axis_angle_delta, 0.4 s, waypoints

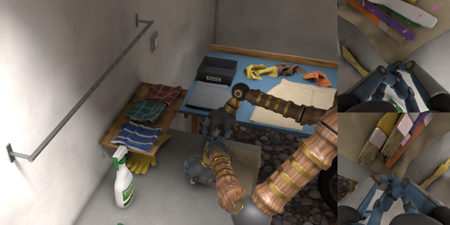R 594 -280 941, 40 24 -89, 91 4 42, 0, tips 0 -5 175, -25 0 113, 0 13 179, 14 0 152. L 602 -25 940, 38 -31 -87, -91 5 -42, 0, tips 0 5 175, -25 0 113, 0 -11 178, 15 0 152. Base. Camera 279 1205 2206, 27 -76 -59, -95 -32 -1

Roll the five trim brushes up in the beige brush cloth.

right position: 1.0 0.0 -0.1; thumb: 0.0 0.2 -0.1; index: -0.1 0.0 0.0; middle: 0.0 -1.0 -0.5; ring: 0.2 0.0 -0.2
left position: 1.0 0.0 0.0; gripper: 0.0; thumb: 0.0 -0.2 -0.2; index: -0.1 0.0 0.0; middle: 0.1 0.7 -0.4; ring: 0.3 0.0 -0.2
